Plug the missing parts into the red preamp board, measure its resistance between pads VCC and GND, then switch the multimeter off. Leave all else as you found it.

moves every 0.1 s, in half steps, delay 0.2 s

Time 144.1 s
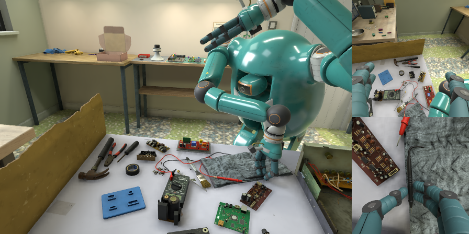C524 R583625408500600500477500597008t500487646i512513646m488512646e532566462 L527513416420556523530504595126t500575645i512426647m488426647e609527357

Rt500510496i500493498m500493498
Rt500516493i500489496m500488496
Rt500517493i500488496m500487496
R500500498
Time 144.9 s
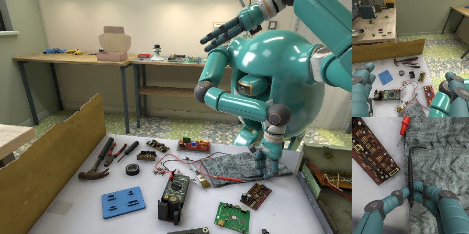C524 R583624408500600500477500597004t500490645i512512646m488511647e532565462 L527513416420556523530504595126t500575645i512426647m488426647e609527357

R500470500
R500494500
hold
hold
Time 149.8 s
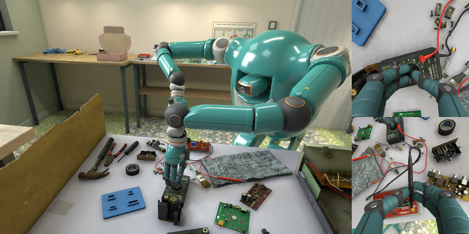C524 R505608457502582443406522527004t500490645i512512646m488511647e486538560 L503619389500600500553500585002t500511645i512491646m488491647e576553380

L500506498500424502500
L500506500498410500500
L500506500498408500500
L500506500500408502500e501518508
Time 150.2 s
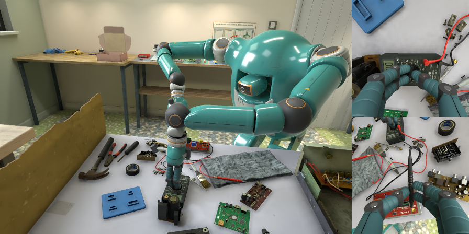C524 R505608457502582443406521527004t500490645i512512646m488511647e486538560 L503619389500600500521500598002t500511645i512492646m488491646e576554379

L498506500500408502500
L498506502500408502500
L498506502500408502500
L498506502500408500500
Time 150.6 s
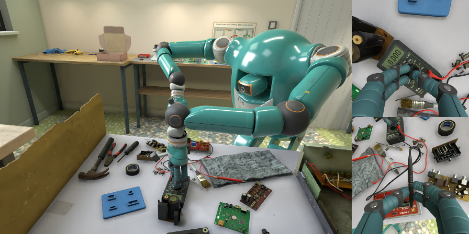C524 R505608457502582443406521527004t500490645i512512646m488511647e486538560 L503619388500600500455500589002t500510645i512492646m488490646e577556381

L498506502500408500500
L498504502500406502500
L499504504498406502500
L499506504498408502500
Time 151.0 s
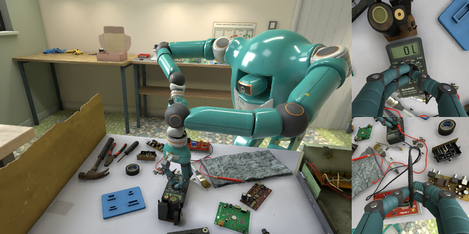C524 R505608457502582443406521527004t500490645i512512646m488511647e486538560 L503619388500600500409500541002t500510645i512491646m488490646e577558382

L498506502500412502500e500520510
L496504503500426502500t500497499i500505498
L498504502500446500500
L498504502500470500500
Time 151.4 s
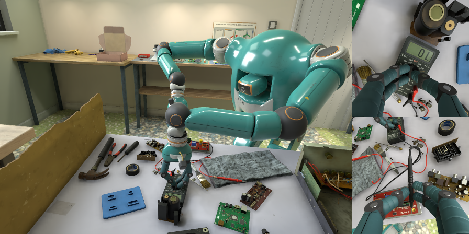C524 R505608457502582443406521527004t500490645i512512646m488511647e486538560 L503619388500600500403500477002t500510645i512491646m488490646e577561383

hold
hold
Rt500514493m500486494 L498502502
L498500502t500498499i500503499m500503499
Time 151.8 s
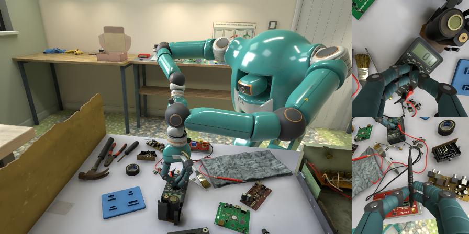C524 R505608457502582443406521527004t500490645i512512646m488511647e486538560 L503619388500600500409500459002t500510645i512491646m488491646e577562383

Lt500499500i500501500m500501500
Lt500501500i500499500m500499500
L498500500t500502500i500498500m500498500
Lt500503500i500496500m500496500
Lt500503500
hold
Lt500502500i500498500m500498500
L500498500t500502500i500498500
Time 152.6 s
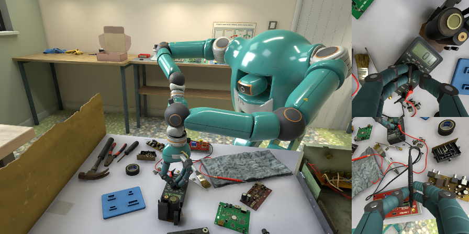C524 R505608457502582443406521527004t500490645i512512646m488511647e486538560 L503619389500600500409500460008t500513645i512488646m488487646e577562384

L500488500
L500474500
L500458500
L502452500
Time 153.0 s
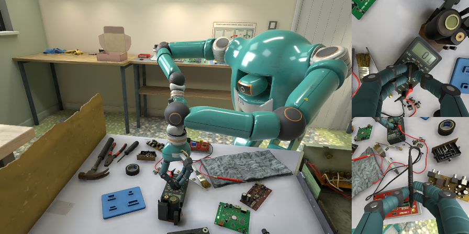C524 R505608457502582443406521527004t500490645i512512646m488511647e486538560 L503617389500600500409500460013t500515645i512486646m488486646e577562383

L502466500
hold
hold
hold
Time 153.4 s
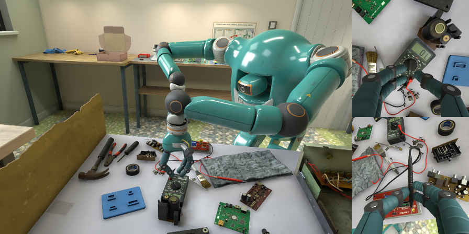C524 R505608457502582443406521527004t500490645i512512646m488511647e486538560 L503610388500600500409500460013t500516645i512485646m488486646e576558382

L509492505497516507500t500506500i500495500m500494500
L521484506494532513500
L538482508491546518500m500495500
L549484512487556520500t500502500
L555490515483562521500e575516454
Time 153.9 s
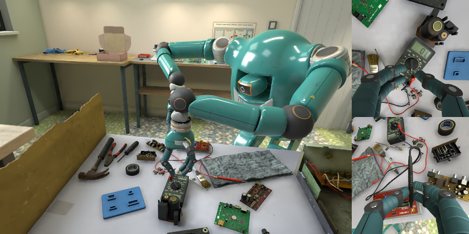C524 R505608457502582443406522527004t500490645i512512646m488511647e486538560 L505608389495600498405494470020t500519645i512482646m488482646e580559378

L555492515481564518500
L557494514480564514500
L557496514479562508500
L557500514478562502500
